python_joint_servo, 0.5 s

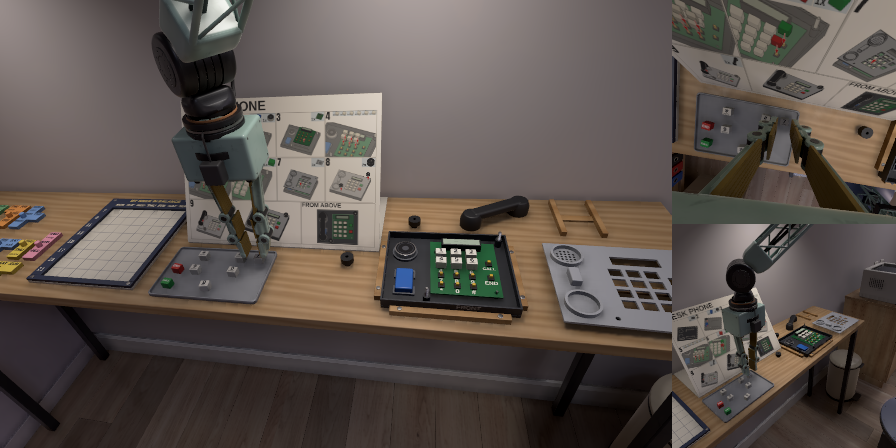R joints 38 60 71 0 48 49, 789 -601 56, 0 -1 -100, -100 -5 0, 26. Torso joints 158. Camera 480 -83 520, 21 -77 -61, -98 -18 -11
arm.servo_j([0.668, 1.047, 1.248, -0.007, 0.843, 0.858])
arm.gripper.move(0.026)
torso.move(0.158)

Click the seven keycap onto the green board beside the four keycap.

arm.servo_j([0.669, 1.068, 1.246, -0.007, 0.824, 0.858])
